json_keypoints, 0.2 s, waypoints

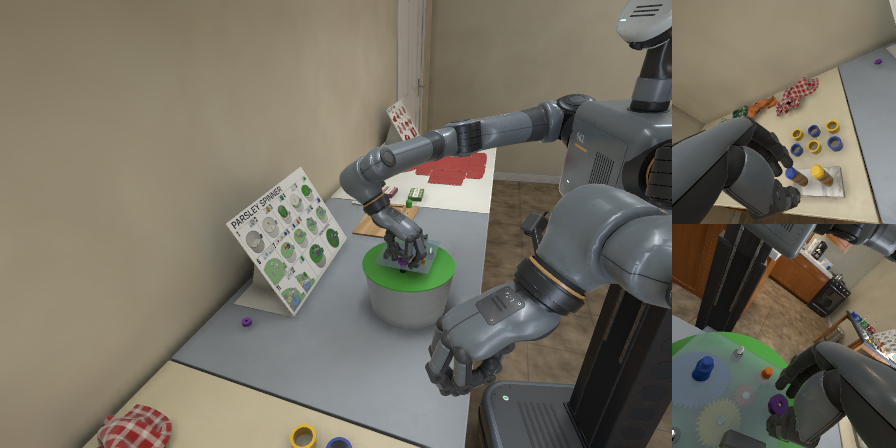R 534 99 173, 0 1 -100, -89 45 1, 31, tips 16 23 123, 26 70 125, 6 70 125, -13 40 67. L 475 520 288, -1 -1 -100, -97 -25 1, 23, tips 16 -27 124, 25 -67 125, 6 -67 125, -13 -40 66. Base. Camera 565 834 662, 15 -87 -47, -99 -13 -7
{"right": {"points": [534.8, 98.2, 293.4, 557.1, 87.3, 173.2, 511.9, 110.4, 173.5], "thumb": [16.3, 23.0, 123.5], "index": [25.6, 70.3, 125.1], "middle": [5.6, 70.3, 125.0], "ring": [-13.1, 40.3, 66.6]}, "left": {"points": [475.2, 521.6, 408.1, 453.6, 514.6, 288.3, 495.5, 525.5, 288.0], "thumb": [16.5, -27.1, 123.9], "index": [25.3, -67.0, 124.8], "middle": [5.6, -66.9, 124.7], "ring": [-13.1, -40.5, 66.4]}, "base": [0.0, 0.0, 0.000]}

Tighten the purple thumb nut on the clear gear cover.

{"right": {"points": [534.5, 97.1, 292.2, 557.5, 85.3, 172.3, 512.4, 108.1, 172.1], "thumb": [16.5, 23.1, 122.7], "middle": [5.6, 70.4, 125.1], "ring": [-13.2, 40.6, 66.4]}, "left": {"points": [475.3, 520.5, 408.6, 453.7, 513.5, 288.8, 495.6, 524.4, 288.5], "thumb": [16.6, -27.0, 123.9], "index": [24.9, -67.1, 124.8], "middle": [5.6, -67.0, 124.7], "ring": [-13.3, -40.5, 65.6]}}
